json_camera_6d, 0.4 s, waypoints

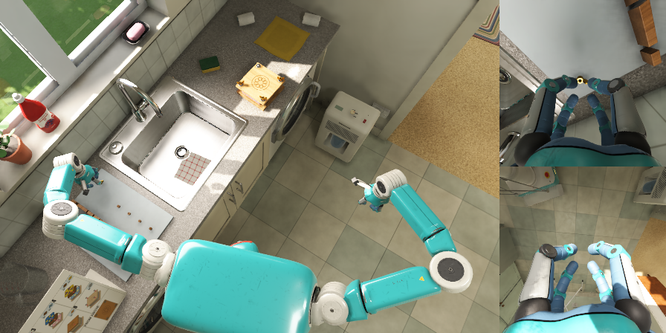R 440 125 1233, 3 35 94, 95 -29 8, 26, tips 0 -20 123, 20 0 123, 0 20 123, -20 0 123. L -672 63 1450, 2 35 94, -38 87 -31, 25, tips 0 19 123, 19 0 123, 0 -19 123, -19 0 123. Base. Camera 1438, -3 -35 -93
{"right": {"position": [0.440, 0.125, 1.233], "rotation": [-0.296, -0.891, 0.343, 0.955, -0.286, 0.080], "gripper": 0.026, "thumb": [0.000, -0.020, 0.123], "index": [0.020, 0.000, 0.123], "middle": [0.000, 0.020, 0.123], "ring": [-0.020, 0.000, 0.123]}, "left": {"position": [-0.672, 0.063, 1.450], "rotation": [0.923, 0.353, -0.155, -0.384, 0.869, -0.311], "gripper": 0.025, "thumb": [0.000, 0.019, 0.123], "index": [0.019, 0.000, 0.123], "middle": [0.000, -0.019, 0.123], "ring": [-0.019, 0.000, 0.123]}, "base": [0.000, 0.000, 0.000]}

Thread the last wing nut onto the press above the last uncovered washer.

{"right": {"position": [0.440, 0.125, 1.232], "rotation": [-0.296, -0.892, 0.342, 0.955, -0.287, 0.080], "gripper": 0.027, "thumb": [0.000, -0.020, 0.123], "index": [0.020, 0.000, 0.123], "middle": [0.000, 0.020, 0.123], "ring": [-0.020, 0.000, 0.123]}, "left": {"position": [-0.669, 0.070, 1.506], "rotation": [0.900, 0.399, -0.173, -0.435, 0.848, -0.304], "gripper": 0.024, "thumb": [0.000, 0.019, 0.123], "index": [0.019, 0.000, 0.124], "middle": [0.000, -0.019, 0.123], "ring": [-0.019, 0.000, 0.123]}, "base": [0.000, 0.000, 0.000]}
